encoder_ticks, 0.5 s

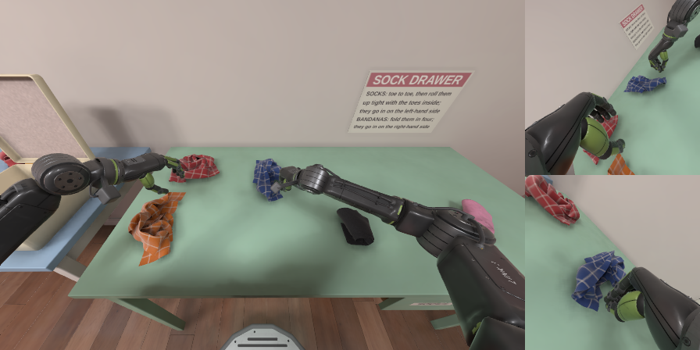R joints 64 35 -75 99 32 -59 53, 579 -83 237, 20 6 -98, 93 29 20, 0, tips 13 42 123, 22 49 125, 4 51 125, -13 51 122, -28 52 109. L joints 25 68 -13 118 79 -54 -2, 480 270 368, 29 -19 -94, -77 54 -35, 47, tips 15 -16 124, 21 -78 126, 4 -78 125, -12 -78 122, -28 -80 109. Torso joints 397. Base. Head 0 42. Camera 106 1 734, 74 0 -67, 0 -100 0
2774,2447,1195,3172,2410,1380,2651,0,13,42,123,22,49,125,4,51,125,-13,51,122,-28,52,109,2337,2818,1901,3396,2948,1432,2026,47,15,-16,124,21,-78,126,4,-78,125,-12,-78,122,-28,-80,109,397,0,0,2048,2048,2526

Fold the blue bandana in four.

2765,2499,1212,3157,2413,1566,2570,16,14,30,123,22,64,126,4,62,125,-13,62,122,-28,63,109,2337,2818,1901,3396,2948,1432,2026,47,15,-16,124,21,-78,126,4,-78,125,-12,-78,122,-28,-81,109,397,0,0,2048,2050,2526
